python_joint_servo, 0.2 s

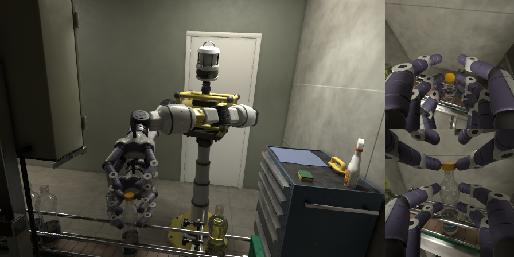R joints 60 1 -46 56 -153 18 -77, 1149 93 158, 84 53 -9, 53 -85 0, 44, tips 30 -35 233, 29 34 233, -29 30 233, -29 -31 234. L joints 99 -11 -108 30 -131 69 -9, 1164 104 273, 79 43 -44, 48 -88 0, 40, tips 29 33 235, 29 -32 235, -29 -28 233, -29 29 234. Torso joints 616. Camera 1649 486 632, -91 -33 -25, -36 93 6
right.servo_j([1.052, 0.023, -0.798, 0.969, -2.673, 0.313, -1.343])
right.gripper.move(0.044)
right.move_thumb(0.030, -0.035, 0.233)
right.move_index(0.029, 0.034, 0.233)
right.move_middle(-0.029, 0.030, 0.233)
right.move_ring(-0.029, -0.031, 0.234)
left.servo_j([1.736, -0.189, -1.886, 0.515, -2.285, 1.205, -0.158])
left.gripper.move(0.040)
left.move_thumb(0.029, 0.033, 0.235)
left.move_index(0.029, -0.032, 0.235)
left.move_middle(-0.029, -0.028, 0.233)
left.move_ring(-0.029, 0.029, 0.234)
torso.move(0.616)

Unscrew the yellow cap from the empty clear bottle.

right.servo_j([1.050, 0.022, -0.796, 0.968, -2.676, 0.312, -1.342])
right.gripper.move(0.029)
right.move_thumb(0.029, -0.016, 0.227)
right.move_index(0.030, 0.006, 0.222)
right.move_middle(-0.028, 0.003, 0.223)
right.move_ring(-0.028, -0.004, 0.225)
left.servo_j([1.752, -0.127, -1.887, 0.629, -2.293, 1.189, -0.137])
left.gripper.move(0.042)
left.move_thumb(0.029, 0.034, 0.235)
left.move_index(0.029, -0.034, 0.235)
left.move_middle(-0.029, -0.033, 0.234)
left.move_ring(-0.029, 0.033, 0.233)
